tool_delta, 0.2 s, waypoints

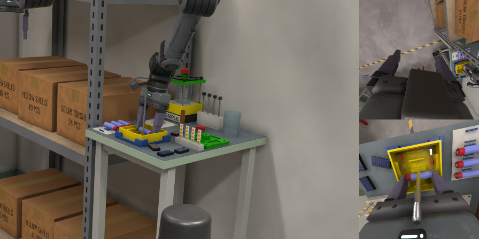R -62 522 1853, -15 98 -9, -70 -4 71, 64. L -532 266 1931, 0 100 0, 97 0 24, 94. Base. Camera 1339, 2 25 97, 100 -8 0

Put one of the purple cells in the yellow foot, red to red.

R499501503504500501491 L500500500 B500500500
